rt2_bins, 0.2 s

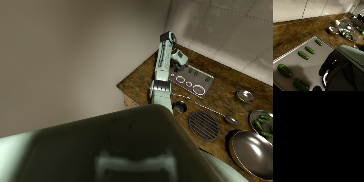R 503 577 920, 10 11 -99, 73 -68 0, 16, tips 22 32 128, 23 81 131, 8 52 89, -13 49 79. Base. Head 76 58. Camera 46 67 1526, 13 51 -85, 97 -24 0

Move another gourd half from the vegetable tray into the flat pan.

0 139 138 105 140 120 133 220 128 128 128 128 128 128 128 128 128 128 128 128 128 128 128 128 128
